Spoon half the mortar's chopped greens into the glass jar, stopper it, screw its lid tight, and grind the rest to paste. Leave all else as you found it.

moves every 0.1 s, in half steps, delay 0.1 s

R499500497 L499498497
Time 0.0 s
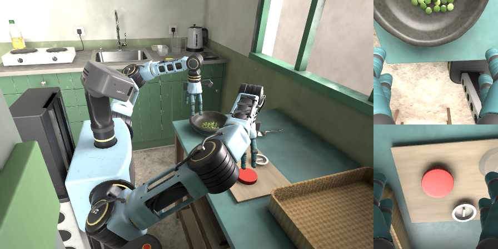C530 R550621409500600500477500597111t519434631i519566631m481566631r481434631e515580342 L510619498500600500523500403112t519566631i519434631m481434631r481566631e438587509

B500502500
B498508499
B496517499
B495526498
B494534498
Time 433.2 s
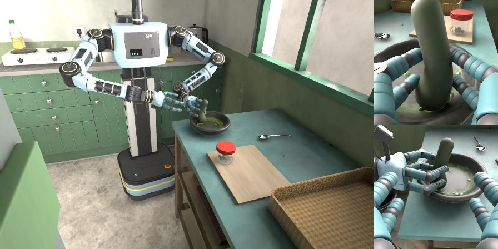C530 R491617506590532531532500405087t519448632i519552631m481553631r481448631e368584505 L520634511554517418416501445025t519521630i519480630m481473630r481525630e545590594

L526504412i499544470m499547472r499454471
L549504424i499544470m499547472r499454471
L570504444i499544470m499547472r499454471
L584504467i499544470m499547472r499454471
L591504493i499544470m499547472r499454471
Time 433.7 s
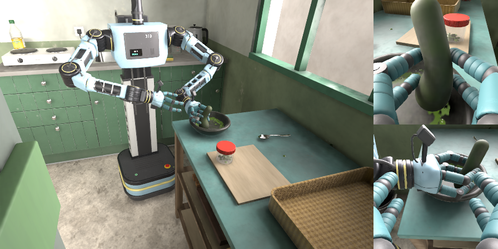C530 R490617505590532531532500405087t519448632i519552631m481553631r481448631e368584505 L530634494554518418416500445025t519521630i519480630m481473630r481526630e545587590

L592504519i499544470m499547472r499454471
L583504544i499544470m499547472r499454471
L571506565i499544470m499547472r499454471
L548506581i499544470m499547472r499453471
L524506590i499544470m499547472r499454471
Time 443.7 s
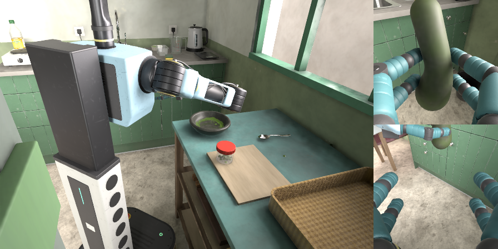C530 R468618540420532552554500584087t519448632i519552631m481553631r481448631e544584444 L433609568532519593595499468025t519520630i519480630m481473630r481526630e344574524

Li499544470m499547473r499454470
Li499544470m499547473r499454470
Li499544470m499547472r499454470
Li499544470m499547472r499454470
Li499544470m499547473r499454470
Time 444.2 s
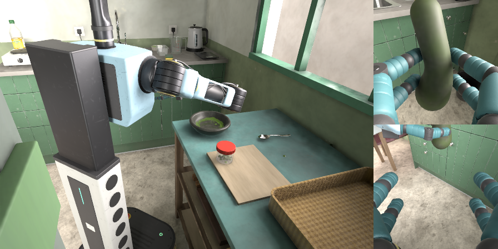C530 R468618540420532552554500584087t519448632i519552631m481553631r481448631e544584444 L433609568532519593595499468025t519520630i519480630m481473630r481526630e344574524

Rt500497500i500503501m500502501r500497500 Li499544470m499547473r499454470
Rt500493500i500507501m500507501r500492500 Li499544470m499547473r499454470
Rt500489500i500511500m500511500r500488500 Li499544470m499547473r499454470
Rt500489500i500511500m500511500r500489500 Li499544470m499547473r499454470
Li499544470m499547473r499454470
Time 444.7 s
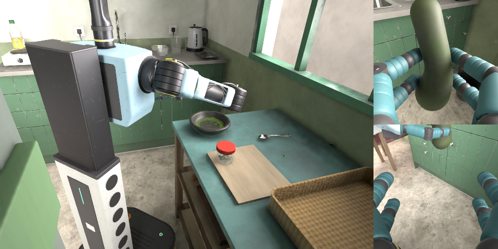C530 R468618540420532551554500584109t519437632i519562632m481563631r481437631e544584444 L433609568532519593595499468025t519520630i519480630m481473630r481526630e344574524

Li499544470m499547473r499454470
Li499544470m499547473r499454470
Li499544470m499547473r499454470
R506498494498500499500t499507500i500493500m500493500r500507500 Li499544470m499547473r499454470
R532494482493504496500t499512500i500488500m500488500r500512500 Li499544470m499547473r499454470
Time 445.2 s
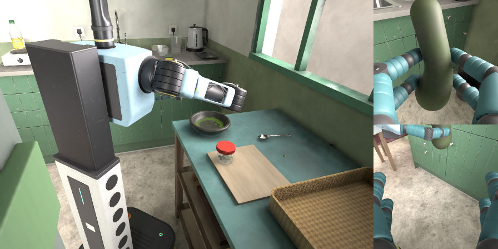C530 R468618540420532551554500584111t519434632i519566632m481566631r481434631e544584444 L433609568532519593595499468025t519520630i519480630m481473630r481526630e344574524

R559490468487508490500t500510499 Li499544470m499547473r499454470
R580488458484512488500t500510499i500491499m500490499r500510499 Li499544470m499547473r499454470
R587488455482512487500t500510499i500490499m500490499r500510499 Li499544470m499547473r499454470
R587488455482512487500t500512495i500490499m500489498r500511497
R586488456481512486500t500507497i500490493m500490493r500510493e528442451
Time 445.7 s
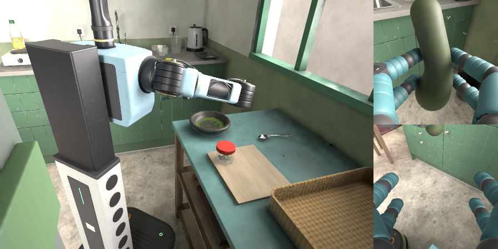C530 R484616533428544553561504579076t518455630i519548631m481547631r481453631e552574434 L433609568532519593595499468025t519520630i519480630m481473630r481526630e344574524

R586488456481512486500t500505495i500495498m500494495r500506494
R587488455481512486500t500502499i500497500m500497500r500502500
R587490455481512486500t500506499i500492501m500493501r500507501
R586492452481512486500t500500499i500498496m500499498r500500499
R581494449481512486500t500499498
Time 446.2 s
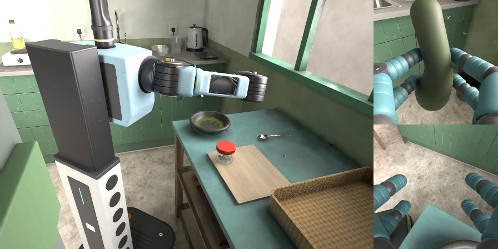C530 R501614524437557553568508573061t518462626i519539629m481539628r481462627e556564422 L433609568532519593595499468025t519520630i519480630m481473630r481526630e344574524

R577496447481512486500t500503493i500497490m500496490r500504490
R572498444480512487500t500513486i500488485m500488485r500512485
R567502440478512486500t500512487i500488487m500488487r500512487
R563504436475514483500t500509490i500491490m500491490r500509490
R558508432472516480500t500508496i500492495m500492495r500508495
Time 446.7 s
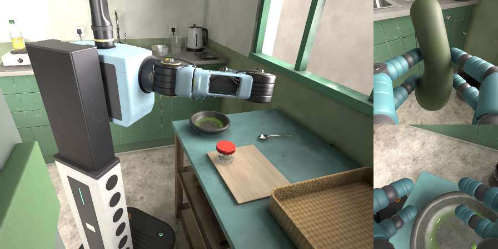C530 R517614513448570549575511565039t519473612i519528613m481528613r481472613e556560410 L433609568532519593595499468025t519520630i519480630m481473630r481526630e344574524

R556510429470518477500t500509498i500491497m500491497r500509497
R551514425470520477500t500502498i500496498m500497498r500504498
R547516423468520476500t500508495i500488493m500488493r500512493
R543520419467520477500t500503499i500496498m500496498r500504498
R540522416467520477500t500507497i500491494m500491495r500509495
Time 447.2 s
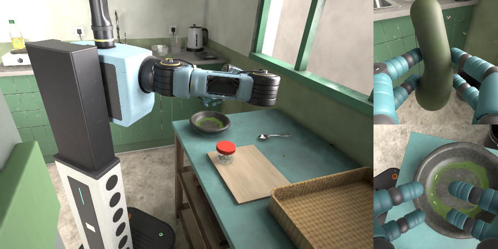C530 R529617497467586539585510551017t519483607i519516606m481516606r481484606e555558400 L433609568532519593595499468025t519520630i519480630m481473630r481526630e344574524

R539524414467520477500t500500501i500499501m500499502r500501502
R539524414467520477500t500497503i500503504m500503504r500497504
R538526415467520477500
R534530418467520477500
R532536426470520477500i500502501m500502501
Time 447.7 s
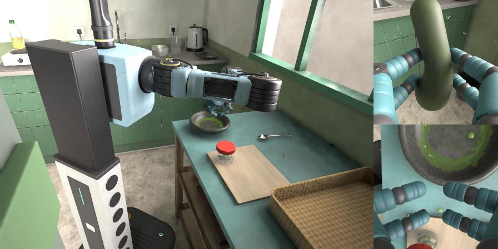C530 R538623479486597521593506536017t519482609i519516609m481516609r481484609e552558391 L433609567532519593595499468025t519520630i519480630m481473630r481526630e344574524

R527548437474516482500
R521562450481512486500
R514582466
R505596480
R502606489
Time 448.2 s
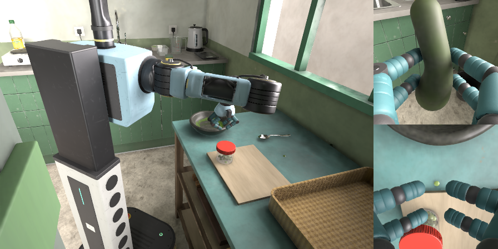C530 R543636468498600507597500526019t519482609i519518609m481517609r481483609e552560391 L433609567532519593595499468025t519520630i519480630m481473630r481526630e344574524

R499602494
R499572494e509512527
Re506502518
hold
hold
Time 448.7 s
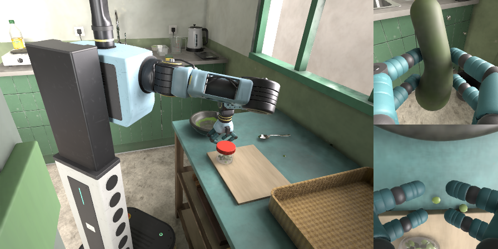C530 R543652467498600507597500526019t519482609i519518609m481517609r481483609e554561396 L433609568532519593595499468025t519520630i519480630m481473630r481526630e344574524

hold
hold
Rt500501500i500499500
R498502499
R498506499
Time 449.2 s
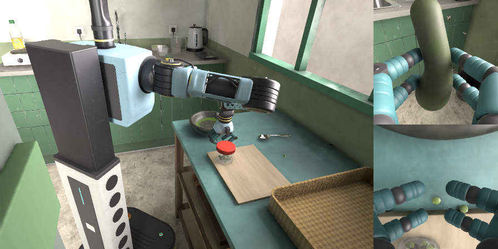C530 R543652467498600507597500526018t519483609i519517609m481517609r481483609e554561396 L433609568532519593595499468025t519520630i519480630m481473630r481526630e344574524

R498508499
R498510499
R500512500
R500512500
R498512499
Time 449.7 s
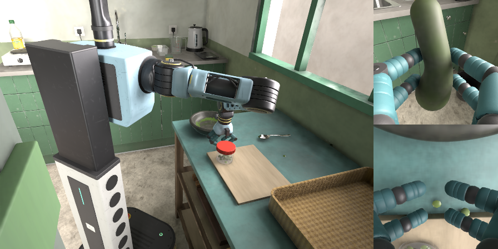C530 R543655467498600507597500526017t519483609i519517609m481517609r481483609e554562398 L433609567532519593595499468025t519520630i519480630m481473630r481526630e344574524

R499512497
R499512497
R499510497
R498510499
R498510499
